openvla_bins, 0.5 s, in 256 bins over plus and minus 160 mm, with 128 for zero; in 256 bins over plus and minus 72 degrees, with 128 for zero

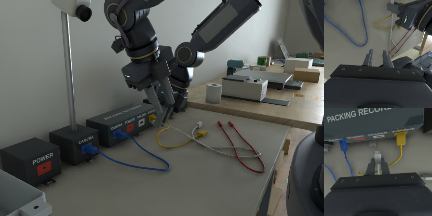R -7 45 801, -38 86 33, 51 -10 85, 17. L 4 -11 603, 31 80 52, 72 -55 42, 28. Base. Camera 322, 2 -96 -29

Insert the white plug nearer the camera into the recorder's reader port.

117 131 140 135 129 123 0 128 128 128 128 128 128 64 128 128 128
